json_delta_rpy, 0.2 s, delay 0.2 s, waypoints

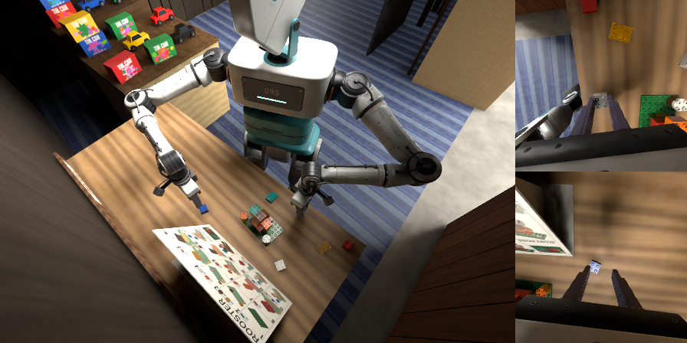R 448 -219 83, 0 0 -100, -46 -89 0, 51. L 327 188 37, 0 0 -100, 94 -34 0, 30. Base. Camera 749 195 938, -50 -22 -84, -34 94 -4

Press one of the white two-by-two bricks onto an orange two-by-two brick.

{"right": {"position": {"x": -0.2, "y": -0.4, "z": -0.5}, "rotation": {"roll": 0.3, "pitch": -0.2, "yaw": 0.0}}, "left": {"position": {"x": 61.5, "y": -52.1, "z": 70.0}, "rotation": {"roll": 0.1, "pitch": 0.1, "yaw": 0.1}, "grip": 0.01}}
